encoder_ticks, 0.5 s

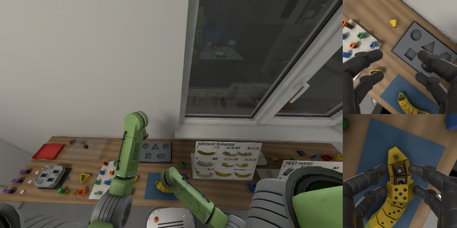R joints -44 -35 40 84 131 116 -9, 280 -68 71, 5 -20 -98, -97 -25 0, 27, tips 18 -23 145, 18 20 145, -18 27 146, -18 -27 146. L joints -15 -27 77 70 109 139 -107, 493 164 323, 26 23 -94, 50 -86 -7, 48, tips 19 32 147, 18 -32 146, -18 -32 147, -18 32 146. Torso joints 835. Base. Camera 112 -8 923, 68 -7 -73, -10 -100 0
1546,1649,2501,3005,3536,3369,1944,27,18,-23,145,18,20,145,-18,27,146,-18,-27,146,1879,1745,2929,2848,3289,3629,834,48,19,32,147,18,-32,146,-18,-32,147,-18,32,146,835,0,0,2048

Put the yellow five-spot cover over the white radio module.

1542,1667,2474,2987,3556,3333,1972,27,18,-23,145,18,19,145,-18,20,145,-18,-19,145,1880,1746,2929,2847,3289,3629,834,47,19,32,147,18,-32,146,-18,-32,147,-18,32,147,835,0,0,2048
